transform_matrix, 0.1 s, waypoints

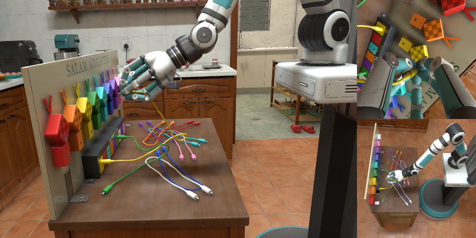R 663 176 1049, 85 10 -52, 51 -41 76, 6, tips 0 -15 143, 10 -4 144, 5 7 141, -5 7 144, -13 -3 143. Base. Camera 515 908 1184, 1 -96 -28, -100 0 -4
matrix: 0.135 0.510 0.850 0.663 0.909 -0.406 0.099 0.176 0.395 0.759 -0.518 1.049; gripper: 0.006; thumb: 0.000 -0.015 0.143; index: 0.010 -0.004 0.144; middle: 0.005 0.007 0.141; ring: -0.005 0.007 0.144; little: -0.013 -0.003 0.143
base: 0.000 0.000 0.000

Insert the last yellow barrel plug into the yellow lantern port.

matrix: 0.257 0.395 0.882 0.686 0.841 -0.541 -0.002 0.172 0.477 0.742 -0.471 0.962; gripper: 0.027; thumb: 0.000 0.010 0.124; index: -0.027 0.015 0.103; middle: -0.016 -0.019 0.104; ring: 0.020 -0.024 0.105; little: 0.020 -0.005 0.118
